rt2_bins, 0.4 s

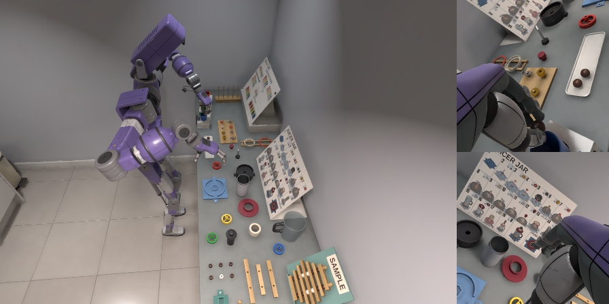R 292 -390 1193, 0 0 -100, 100 0 0, 96, tips 15 -12 123, 21 106 124, 4 106 125, -13 107 122. L 285 218 983, 0 0 -100, -74 67 -1, 11, tips 15 -33 125, 24 -59 126, 6 -60 125, -10 -41 59. Base. Camera 267 -1187 2070, 9 69 -72, 100 -9 4

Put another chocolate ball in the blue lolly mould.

0 128 128 128 128 128 128 0 128 128 128 128 128 128 128 128 128 128 128 128 122 139 118 127 129 121 255 128 128 128 128 128 128 128 128 128 128 128 128 128 128 128
